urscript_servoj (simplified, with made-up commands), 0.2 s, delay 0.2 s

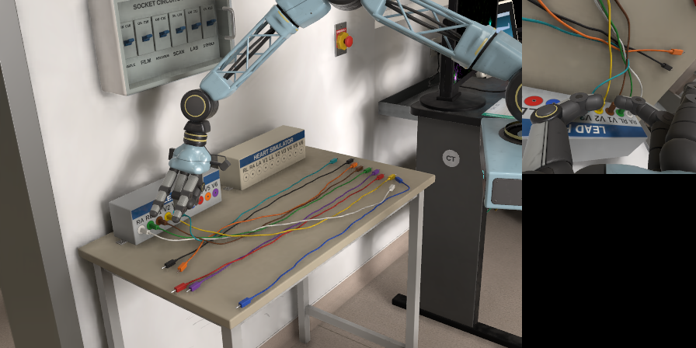R joints 12 58 21 78 -7 37 -84, 903 69 72, 16 23 -96, 4 97 24, 16, tips 0 -21 157, 30 123 159, 0 18 160, -30 122 159. Torso joints 568. Base. Camera 260 1490 799, 27 -88 -38, -96 -27 -6
servoj([0.2109, 1.0173, 0.3651, 1.3608, -0.1213, 0.6407, -1.4586])
rq_move(229)
set_thumb([0.000, -0.021, 0.157])
set_index([0.030, 0.123, 0.159])
set_middle([0.000, 0.018, 0.160])
set_ring([-0.030, 0.122, 0.159])
set_torso([0.568])
set_base([0.000, 0.000, 0.0000])

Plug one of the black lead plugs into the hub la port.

servoj([0.1561, 1.0551, 0.4502, 1.2819, -0.2702, 0.7924, -1.7962])
rq_move(228)
set_thumb([0.000, -0.021, 0.158])
set_index([0.030, 0.125, 0.157])
set_middle([0.000, 0.019, 0.161])
set_ring([-0.030, 0.126, 0.155])
set_torso([0.569])
